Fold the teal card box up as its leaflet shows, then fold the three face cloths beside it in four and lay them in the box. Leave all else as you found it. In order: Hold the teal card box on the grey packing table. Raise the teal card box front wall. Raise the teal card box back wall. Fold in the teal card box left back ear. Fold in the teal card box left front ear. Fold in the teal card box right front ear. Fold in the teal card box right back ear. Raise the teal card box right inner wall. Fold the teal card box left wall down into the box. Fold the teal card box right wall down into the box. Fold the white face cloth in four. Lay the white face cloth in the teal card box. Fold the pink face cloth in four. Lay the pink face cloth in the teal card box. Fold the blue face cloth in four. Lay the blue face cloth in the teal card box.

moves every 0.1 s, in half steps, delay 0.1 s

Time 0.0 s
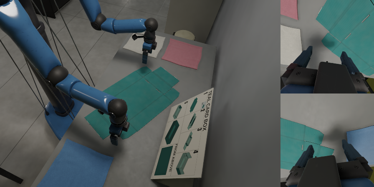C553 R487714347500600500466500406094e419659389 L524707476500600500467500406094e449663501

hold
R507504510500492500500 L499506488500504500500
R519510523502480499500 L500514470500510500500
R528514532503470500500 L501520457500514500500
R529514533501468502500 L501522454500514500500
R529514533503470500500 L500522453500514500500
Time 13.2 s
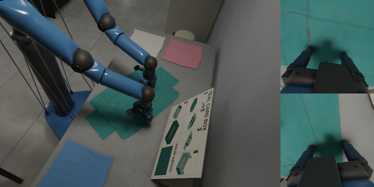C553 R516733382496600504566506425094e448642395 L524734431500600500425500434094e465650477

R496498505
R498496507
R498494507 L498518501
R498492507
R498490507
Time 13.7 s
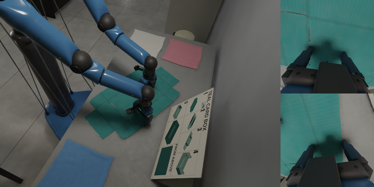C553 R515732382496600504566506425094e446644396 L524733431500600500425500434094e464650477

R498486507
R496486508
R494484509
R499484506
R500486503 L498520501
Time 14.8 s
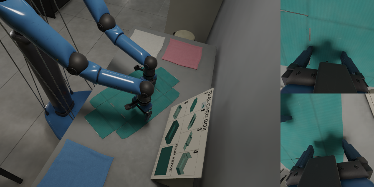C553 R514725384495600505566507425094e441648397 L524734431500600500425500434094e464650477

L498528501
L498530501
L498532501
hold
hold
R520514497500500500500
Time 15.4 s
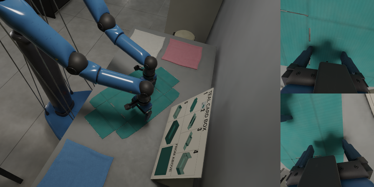C553 R513725384495600505566507425094e441648397 L524734431500600500425500434094e465649477

R533524498497502500500
R538528497
R534528500500500500500
R526522501
R514516502e545440494
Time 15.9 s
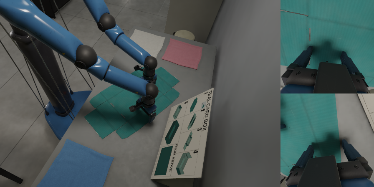C553 R520730384496600504566506425094e452637396 L524734431500600500425500434094e465649477

Re526464498
hold
hold
hold
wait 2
Re494510502
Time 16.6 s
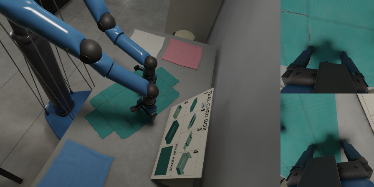C553 R521731385496600504566505425094e459629395 L524734431500600500425500434094e465649477

Re482530503
Re476538505
Re478538504
Re481536504
Re482536503 Le495518504
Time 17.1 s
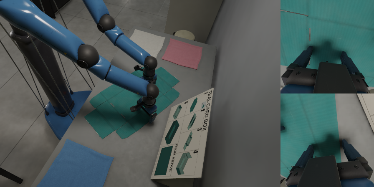C553 R521731385496600504566505425094e454636396 L524734431500600500425500434094e465651477

Re482538503 Le495522504
R506504498e485536503 Le495524504
Re487536502 Le494526505
Re487534502 Le494526505
Re490532503 Le495526504
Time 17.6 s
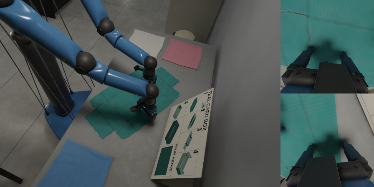C553 R521731385496600504566505425094e450646396 L524734431500600500425500434094e463657478

Re491530501 Le495524504
Re491528501 Le495524504
Re494526502 Le495524504
Re494522502 Le495522504
hold
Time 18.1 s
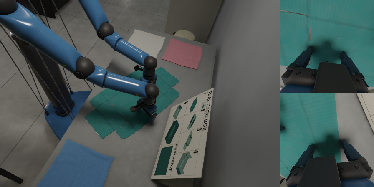C553 R521731385496600504566505425094e447654397 L524734431500600500425500434094e462664479

Re496514501 Le497514502
hold
hold
Re498506501 Le497508502
hold
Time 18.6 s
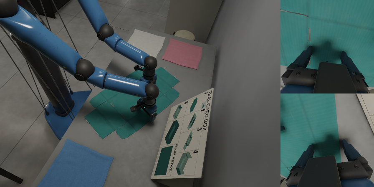C553 R521731385496600504566505425094e447657397 L524734431500600500425500434094e462667479

hold
L498534501
hold
hold
R506510498500500500500
R507516500
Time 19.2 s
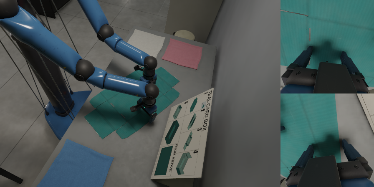C553 R521731385496600504566506425094e447658397 L524734431500600500425500434094e462667479

R508516501
R508512501
R506510501
R504510502
R501510504
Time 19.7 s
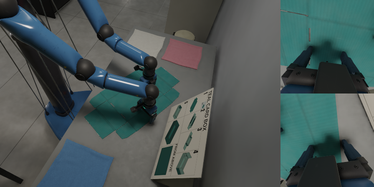C553 R521733385497600504566505425094e447657397 L524734431500600500425500434094e462667479

R496508508
R494508509
R496508508
hold
R498508504
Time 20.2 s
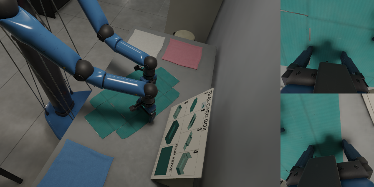C553 R520734387498600503566504425094e445660398 L524734431500600500425500434094e462667479

hold
hold
R498508507
R496506508
R496504508
R496502508
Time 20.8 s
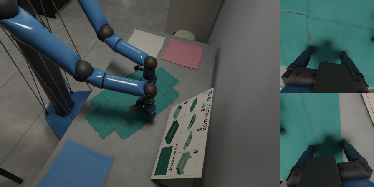C553 R520733387498600503566503425094e445660399 L524734431500600500425500434094e462667479

R494502509
R494502509
R496502508
hold
hold
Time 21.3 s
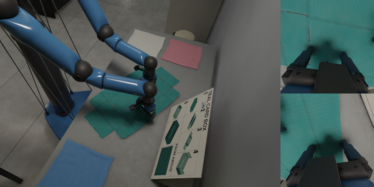C553 R520732387498600503566503425094e444661399 L524734431500600500425500434094e462667479

hold
R496502508
R496498508
R496496508
R497494510
R495494511
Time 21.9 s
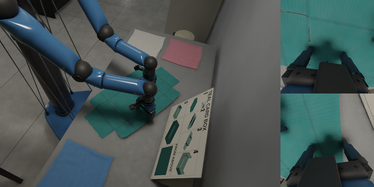C553 R520731387498600503566503425094e444661399 L524734431500600500425500434094e462667479

R495496511
R497500510
R497502510
hold
hold
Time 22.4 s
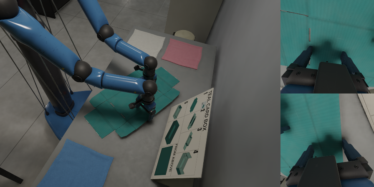C553 R519729387498600503566503425094e443662399 L524734431500600500425500434094e462667479

R497500510
R494494512
R492490513
R491490514
R492492516
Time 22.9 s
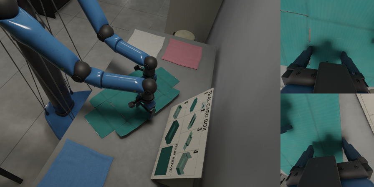C553 R519727388498600503566503425094e442662399 L524734431500600500425500434094e462667479

R490492517
R489490518
R485490521
R485492521
R485494521
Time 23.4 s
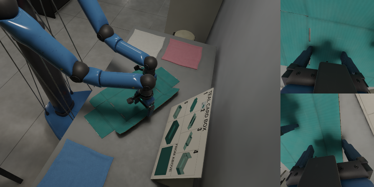C553 R517721390499600502566502425094e440665401 L524734431500600500425500434094e462667479

R490502517
R494510512
hold
hold
R491506514
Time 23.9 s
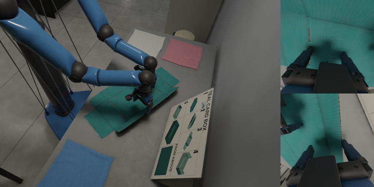C553 R515719392499600502566502425094e438666402 L524734431500600500424500434094e462667479

R485500521
R482500526
R480502527
R480504527
R480506527
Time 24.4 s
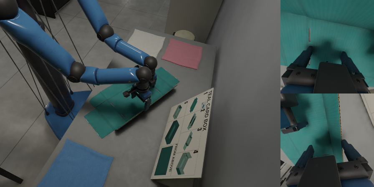C553 R512716395499600501566502425094e435668403 L524734431500600500424500434094e462667479

R482508526
R483512525
R482514523
R482514523
R484516522
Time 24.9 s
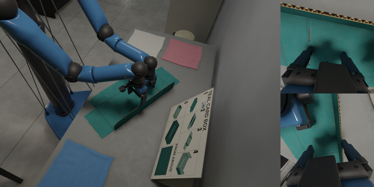C553 R507714401499600502565502424094e430671406 L524734431500600500425500434094e462667479

R487518519
R494516512
hold
hold
R510510493
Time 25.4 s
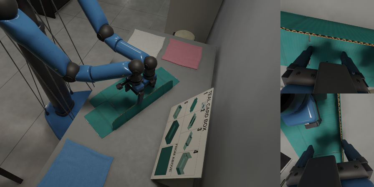C553 R504715405498600502565503424094e428673407 L524734431500600500425500434094e462667479

R517508485
R520506483
R518504484
R518500487
R515496489
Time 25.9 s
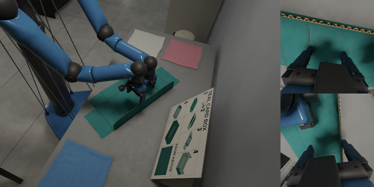C553 R506714402497600503566504425094e431671406 L524734431500600500425500434094e462667479

R511494492
R508494494
hold
hold
hold
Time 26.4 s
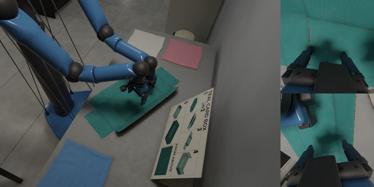C553 R508712401497600504566505425094e433670405 L524734431500600500425500434094e462667479

R506504498
hold
R508504497
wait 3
R519510476499500498500
R532516452496498498500
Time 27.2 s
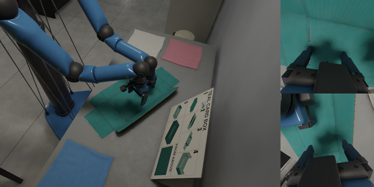C553 R508712400497600504566505425094e433670405 L524734431500600500425500434094e462667479

R537524446
R533532451500500500500
R522538469
R510540490
R496532508
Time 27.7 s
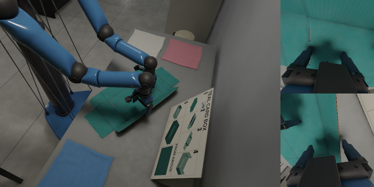C553 R515719389498600503566503425094e438666400 L524734431500600500425500434094e462667479

R485518521
R478506528
R472502536
R468500538
R470496537
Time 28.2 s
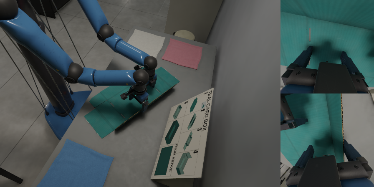C553 R509720396499600502566502425094e432670403 L524734431500600500425500434094e462667479

R472500533
R477508529
R479514525
R481518524
R482522523
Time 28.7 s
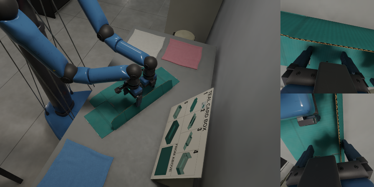C553 R501721404499600502566502425094e424674407 L524734431500600500425500434094e462667479

R485524521
R489524515
R492524513
R493524510
R493524510
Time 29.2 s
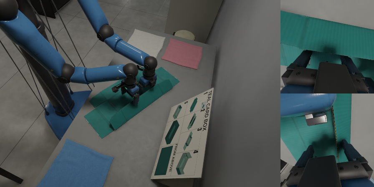C553 R498725408500600500566500425094e420676408 L524734431500600500425500434094e462667479

hold
R494520509
hold
hold
hold
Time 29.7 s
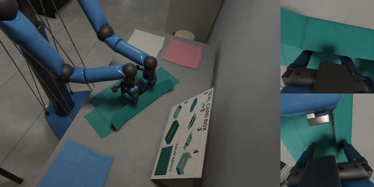C553 R498725408501600500566499425094e419677409 L524734431500600500425500434094e462667479

hold
hold
hold
R503504500
R508492494
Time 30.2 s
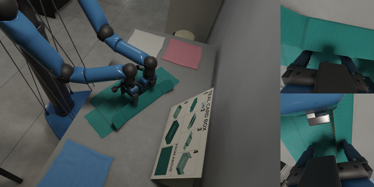C553 R498726408500600500566500425094e419677409 L524734431500600500425500434094e462667479

R517484485
R522480479
R527484476
R529490472
R530496470
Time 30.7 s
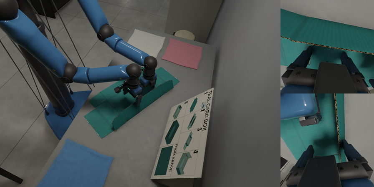C553 R502720404498600502566503425094e424675407 L524734431500600500425500434094e462667479

R529498472
R527500476
R525498477
R521490482
R517482485
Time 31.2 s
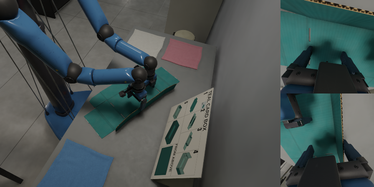C553 R508719397498600502566503425094e430671404 L524734431500600500425500434094e462667479

R510488493
hold
R506504498
hold
R505504496
R507496492
R506490488
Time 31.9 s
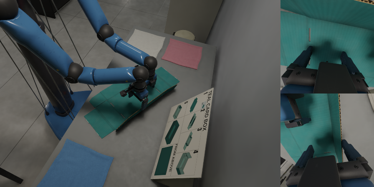C553 R509716396498600502566503425094e432670403 L524734431500600500425500434094e462667479

R503486490
R498488494
R499494496
R503502498
hold
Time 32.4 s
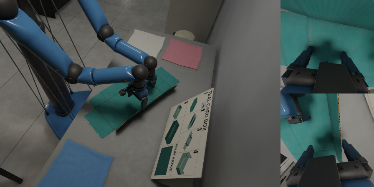C553 R508712394498600502566503425094e432670403 L524734431500600500425500434094e462667479

hold
R482506523
R459508550
R451518558499500498500
R454526556496500498500
R456532555
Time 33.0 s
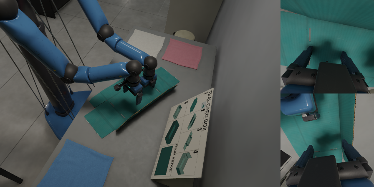C553 R500713403499600502566502425094e424675407 L524734431500600500425500434094e462667479

R457532554499500498500
R456534552498500497500
R455534553496500498500
R456534555496500498500
R459536552
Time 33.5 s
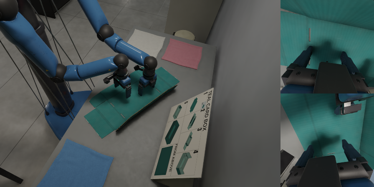C553 R486721419502600498566497425094e408680412 L524734431500600500425500434094e462667479

R459544550500500500500
R465548543
R481540524
R496528505
R506518498
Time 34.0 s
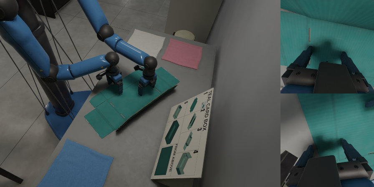C553 R475732431503600496566495425094e398682413 L524734431500600500425500434094e462667479

R508512497
R509506496
R511506492
R515506489
R515506487
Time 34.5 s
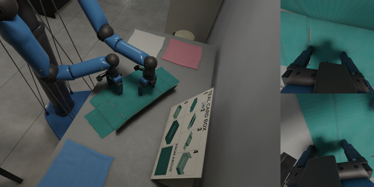C553 R476734431503600497566496425094e398682413 L524734431500600500425500434094e462667479

R515506487
R513506488
hold
R513506491 L497536502
hold
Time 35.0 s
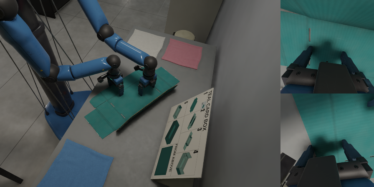C553 R477734430502600498567497426094e399682412 L524734431501600499425500434094e462667479

hold
R515504489495502496500
R516502488494500495500
R516502488 L497536502
R516500491
R516496491
R514494492
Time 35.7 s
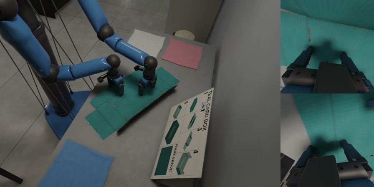C553 R477733429503600496567495426094e399682413 L525734431501600499425500433094e462667479

R515490494
R515488494
R515488494
R515486494
R516484491 L495538504
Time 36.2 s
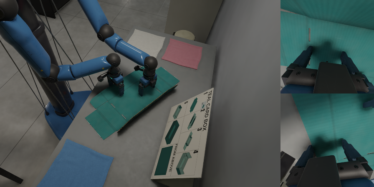C553 R477731429503600495567495426094e399682413 L525734430501600499426500433094e462667479

R517482490
R519480489 L494538505
R516480488
R515482489
R515482489
